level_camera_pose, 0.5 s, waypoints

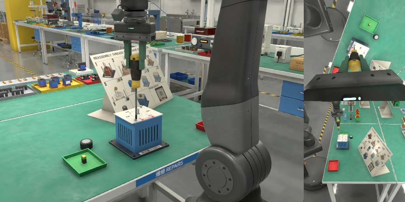R -48 176 844, 0 100 -1, -93 0 36, 31. Base. Camera 469, 0 32 95, 100 -1 0
R488544461500600499407500536031 B500500500

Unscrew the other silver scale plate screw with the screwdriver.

R488544461500600500409500458021
